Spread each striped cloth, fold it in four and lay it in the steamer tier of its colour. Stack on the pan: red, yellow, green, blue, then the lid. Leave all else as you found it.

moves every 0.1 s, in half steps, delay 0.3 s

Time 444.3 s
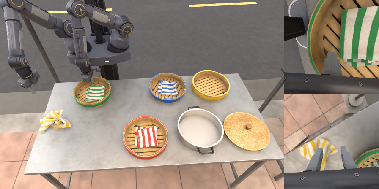C549 R331720445500600500538500593039e327608503 L402755496502598517487517402000e406624515

L501510502
L501510502
L501510504500502500500
L503510503
L502510501
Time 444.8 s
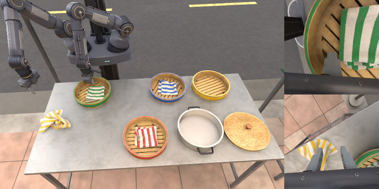C549 R331720445500600500538500593039e327608503 L402758496502598517487517402000e405627513

L501510502
L501508502
hold
hold
hold
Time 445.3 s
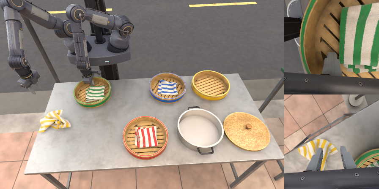C549 R331720445500600500538500593039e327608503 L402761496503598517486517402000e404629512

L499498496
L497498488
L497500484
L498500486
L496498487
L496498485
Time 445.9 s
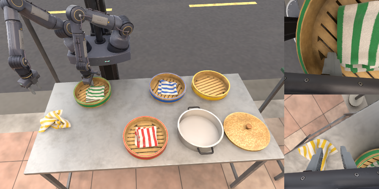C549 R331720445500600500538500593039e327608503 L401761494502598517486517402000e404629512

L496500487
L497500488500498500500
L498498492
hold
hold
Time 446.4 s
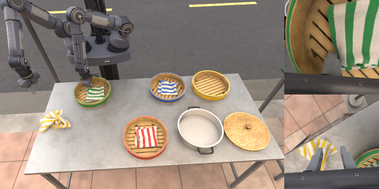C549 R331720445500600500538500593039e327608503 L400761490503598517487518402000e404631510

hold
L502498508499500502500
L504494513
L503490512e497492511
L502488506
L501484504
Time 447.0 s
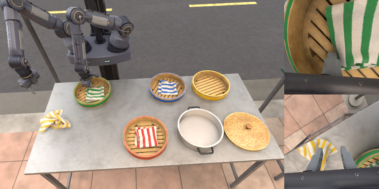C549 R331720445500600500538500593039e327608503 L400761490502599517487517402000e404630510

L503480503
L503476503
L501470502
L501468502
L502468501
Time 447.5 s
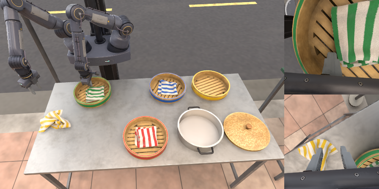C549 R331720445500600500538500593039e327608503 L400756491502599517487517402000e405626514

L503478503
hold
hold
hold
R500502500500486500500 L500488500500500500510
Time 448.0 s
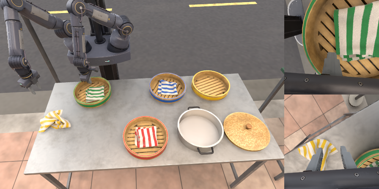C549 R331720445500600500538500593039e327608503 L400749491502599517487517402000e406622517

R497508497500470500497 L499476498500500500509
R496510495500464500500 L498472499
R499510496500466500500 L498476499500500500512
R499510498500466500500 L496478499
R499510496498466501496 L494478500500500500508
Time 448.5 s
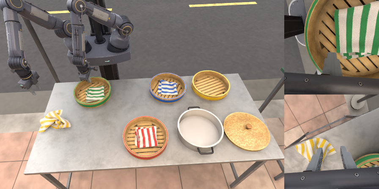C549 R330721444500600501521499598039e325610502 L399746491502599517487517402000e407620519

R499510496498464501500 L491480498
R501510498500464500500 L489482499499500498508
R501510498500466500500 L489486497
R500512500500466500497 L489486497500502500504
R502512499500466500500 L489490499
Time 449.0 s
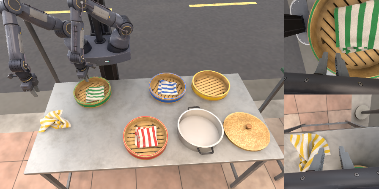C549 R330725443500600500487500599032e323613500 L397740490502599517487517402020e408617522

R502512499498466501500 L487490500500500500504
R502512501498466501500 L485494498
R502514501500466500500 L484496496
R502514501500466500500 L482498497498494501500
R502512501500466500497 L480500495494490502500
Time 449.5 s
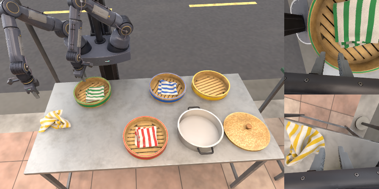C549 R330729442500600500455500589029e320616499 L393738489503599517487517402028e407617524

R506514505500464500500 L476500497492488500500
R507514504500464500500 L474500495492488500500
R509514504500466500500 L469502494494488500500
R511514501500466500500 L465504494494488500500
R513516502500466500500 L458504493494488500500
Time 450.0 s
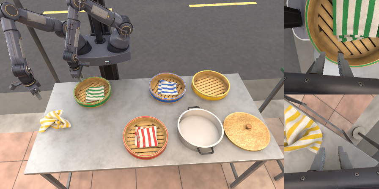C549 R331733442500600500431500572026e318619497 L387738487501599513494513401028e405619526

R512516505498466501500 L458506493494490500500
R514516504498466501500 L456508492492490500500
R516516504500466500500 L454508492492488500500
R516516506500466500500 L452510493494488502500
R517518508500466500500 L450512492494488502500
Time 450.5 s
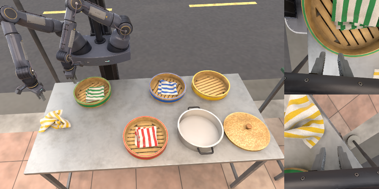C549 R334738443500600500409500543026e316623495 L375740485501600506506506400028e398625531

R519518507500464500500 L445514491492488500500
R516516506500468500500 L450514492492490500500
R511508503500480500500 L470510496496494501500
hold
R502498501
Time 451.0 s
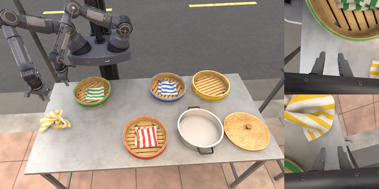C549 R338743444500600500401500511026e315627492 L361743482501600500517500401028e392635534

hold
B501500500
B508499500
B521497500
B535494500
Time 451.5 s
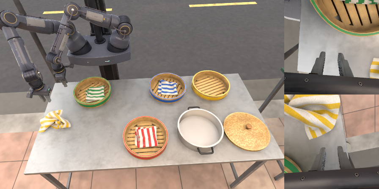C549 R338744444500600500400500508026e315627492 L359744482500600500518500402028e391636534

B546492500
B553491500
B555491500
B554491500
B548492500
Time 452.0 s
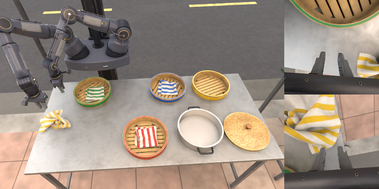C549 R336744423500600500400500508026e313627471 L358744461500600500518500402028e389636514

B537494500
B524496500
B511499500
hold
hold
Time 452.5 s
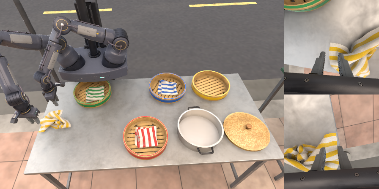C549 R334744400500600500400500508026e311627448 L356744438500600500518500402028e387635491

hold
hold
hold
hold
hold
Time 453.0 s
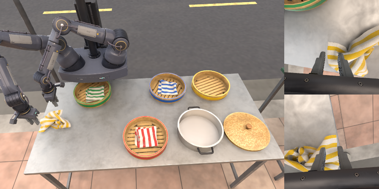C549 R334744400500600500400500508026e311627448 L356744438500600500518500402028e388636490

R499510504500498500500 L499510504
R497522505500496500500 L495522506
R497530505500496500500 L495530504
R497530505499496498500 L497530505498500501500
R497532505499496498500 L497532505
R499534504500496500500 L497532505
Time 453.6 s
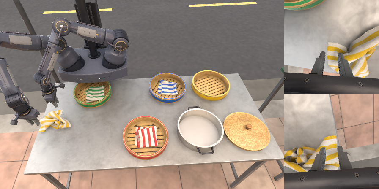C549 R334747400500600500400500506026e311630446 L355747438500600500518500402028e386639489

R501534502498496501500 L499536502498500501500
R501534502498496501500 L501536502e495524489
R501538504 L502538501e498522480
R502538501 L502538501e498524478
R502522501 L501522502e497516490
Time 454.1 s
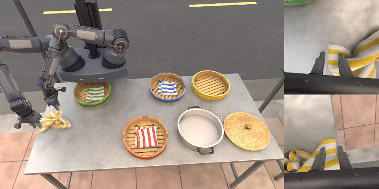C549 R333757401501600500400501503026e310637443 L354757439500600498517498402028e384645488

L501506502e499506498
R501498502 Le500502500
hold
hold
hold
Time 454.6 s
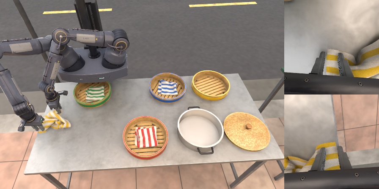C549 R333764401501600500400501502026e310641440 L354764439500600498518498402028e384648485

hold
R502500501 L502502501
R502502501 L502504501
R501504502 L501504502
R501504502 L501504502
L502504501
R502502501 L502504501
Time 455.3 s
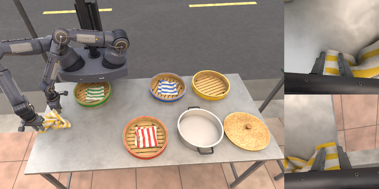C549 R333764401501600500400501502026e310641440 L354764439500600498518498402028e384649485

R502504501
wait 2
L503504503500500500497
hold
R503502503500500500495 L502504501500500500493
R505502503 L503504497
R509502502499500498490 L503504495500500500494
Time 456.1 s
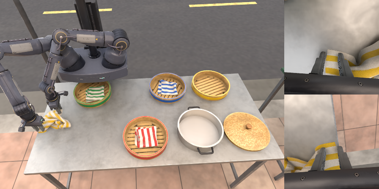C549 R333765401501600500400501502026e310642440 L354765439500600498518498402026e384649485

R509504502 L505504494
R509504504500500500494 L505504496499500498495
R511502503 L505504494
R509502504501500498496 L505504494500500500496
R509504504 L505504494
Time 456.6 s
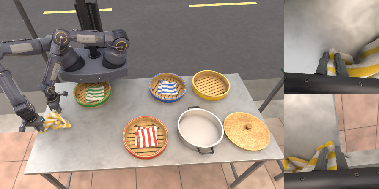C549 R334765401501600500400501502011e311641439 L354765437500600497518497402010e384650484

R507504502500500500495 L503504497500500500495
hold
hold
hold
hold
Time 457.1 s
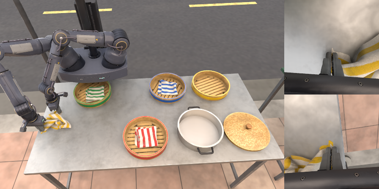C549 R336765401502600500400502502002e311642439 L354765436501600497517497402002e384650484

R503502503
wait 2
R505488503500502500500 L506488500
R507472502501506502500 L508472500502500501500
R507460502501508502500 L508460500504500501500
R507458502501508502500 L510458499
R508456500501512502500 L512456497502496499500
R510454499501518502500 L515454494502494499500
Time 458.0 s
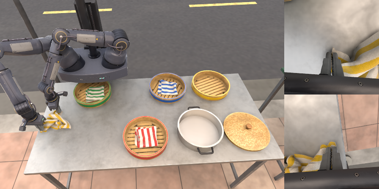C549 R337760401501600500400501506002e312638440 L355760435500600499518499402002e385646483

R510450499500520500500 L518452491500492500500
R513450496500520500500 L520450490500492500500
R513448496500520500500 L521448488500492500500
R515450496500520500500 L525450486500492500500
R515450494500522500500 L525450486500492500500
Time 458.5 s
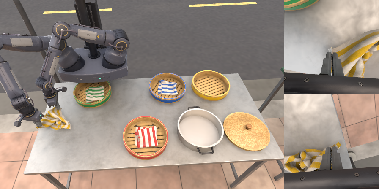C549 R339747400500600500402500522002e314628444 L359747433500600500523500403002e389636484

R515452494500520500500 L525452486500492500500
R512454492500516500500 L525456485
R514454492502516499500 L527456484
R514454490502514499500 L529454485501500502500
R514454490500514500500 L530452483499500502500
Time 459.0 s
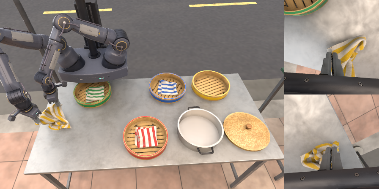C549 R343734398500600500408500539002e318620448 L366734428500600500529500404002e394627484

R513452488500514500500 L530452483
R513452488502514499500 L530452483
R513452486502514499500 L532454482500500500500
R515452485502514499500 L534452480
R515452485500514500500 L536452479499500502500
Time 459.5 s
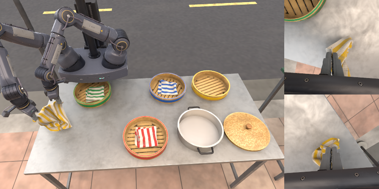C549 R346721394501600501414500551002e320615451 L373721423499600499529500404002e401618483

R514454483500514500500 L538454479
R514456483501514498500 L536458481e520482496
R514460483501514498500 L538460479e519484494
R514462483500514500500 L537460477501500502500e522484491
R516466483500512500500 L536464479e522486489
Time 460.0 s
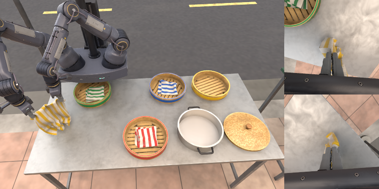C549 R350708389502600502422500562002e323612452 L383709417498600499529500404002e408611482

R509478489 L524478489
R504492499500502500500
hold
hold
hold
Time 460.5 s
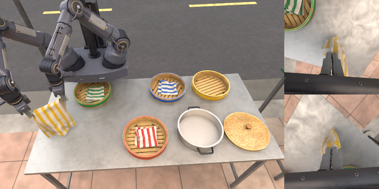C549 R352702385503600503427501569002e325612452 L390702413497600499529500404002e412608480

hold
hold
hold
hold
R508486493500506500500 L519486493
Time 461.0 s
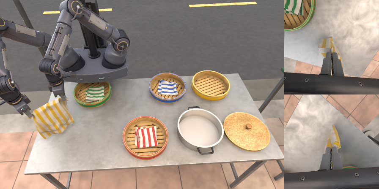C549 R352702386503600502427501569002e325612452 L389702413497600499529500404002e412608480

R515476485502512499500 L536476479499500502500
R518474482502514499500 L541474476
R518478482500514500500 L539478476
R518482482500514500500 L538482474
R520486484502514499500 L538486474
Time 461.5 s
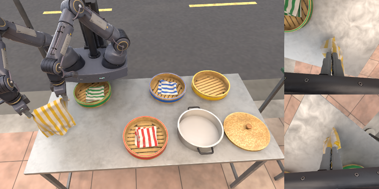C549 R354698383504600503432500573002e327612450 L395698409496600499529500404002e416606479

R522490483500514500500 L540492474499502502500
R522494483500516500500 L542494473499504502500
R522494481500516500500 L542494473500506500500
R522494481500514500500 L542494471500506500500
R520496484500516500500 L543496469500504500500
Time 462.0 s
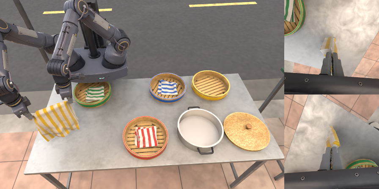C549 R359695378504600503441500581002e330613447 L404695402495600498528500404002e421605474

R522496483498516501500 L545496470500506500500
R524496483498516501500 L545496470500506500500
R524494481500516500500 L547496468500506500500
R525496480500516500500 L548496465500506500500
R525496480498516501500 L548498465500506500500
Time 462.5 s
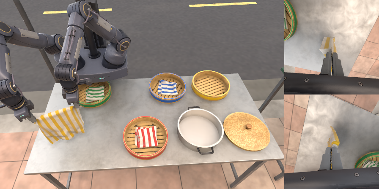C549 R367694372506600503455500589002e335616441 L416694392493600498522500402002e427606465

R526496482499514502500e515516481 L551498467500506500500
R526496482499516502500e512522478 L553496466
R527498480498516501500e516522477 L553496462499504498500
R525498480499516502500 L551498462499506498500
R525498480501516502500 L553498462500506500500
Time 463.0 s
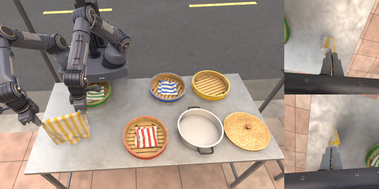C549 R376693367508600503468500595002e340619436 L427693381492600499517500401002e434609457

R525498480501516502500 L554498464500506500500
R527498480499516502500 L555498461499506498500
R528498481499516502500 L557498459499506498500
R527498480499516502500e522528477 L559500458499506498500
R524500481499516502500 L555500461499504498500
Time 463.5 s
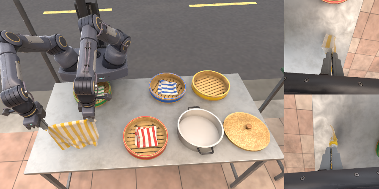C549 R386693361509600502482500598002e347624431 L439693370491600499511500401002e441615447

R509500489 L539500476
hold
L513498502501500496500
hold
hold
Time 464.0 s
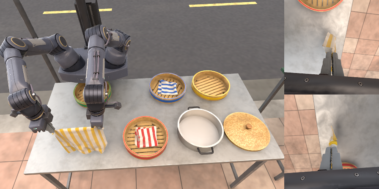C549 R393693358510599501491500600002e352628428 L448693362490599499507500400002e448621440

hold
hold
R485500500
hold
hold
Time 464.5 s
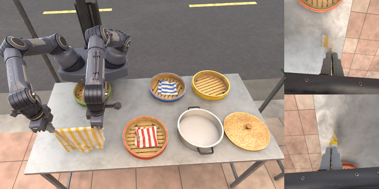C549 R393693358510599501491500600002e352628428 L448693361490599499507500400002e448622440

hold
hold
hold
hold
hold
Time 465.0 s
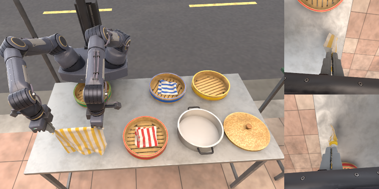C549 R393693358510599501491500600002e352628427 L448693361490599499507500400002e448622440

hold
hold
hold
hold
hold
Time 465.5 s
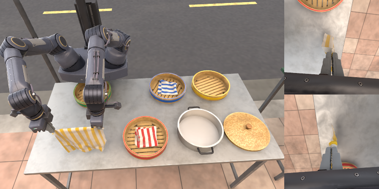C549 R393693358510599501491500600002e352628427 L448693361490599499507500400002e448622440

hold
hold
hold
hold
hold
